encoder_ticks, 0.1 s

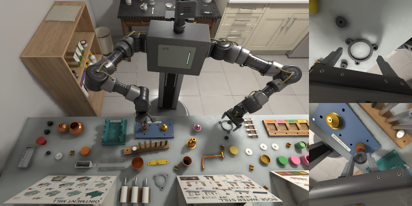R joints 101 21 -115 118 -67 -1 116, 443 -159 127, 0 0 -100, 92 -38 0, 37. L joints 89 70 -120 123 -64 -17 87, 344 433 44, 0 0 -100, -80 -60 0, 104. Torso joints 727. Base. Camera 911 -43 1090, -54 -6 -84, -12 99 1
3192,2292,737,3387,1287,2038,3372,37,3065,2839,679,3451,1324,1858,3038,104,727,0,0,2048

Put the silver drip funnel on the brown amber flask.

3182,2296,735,3382,1293,2031,3363,0,3065,2839,679,3451,1323,1859,3038,104,727,0,0,2048
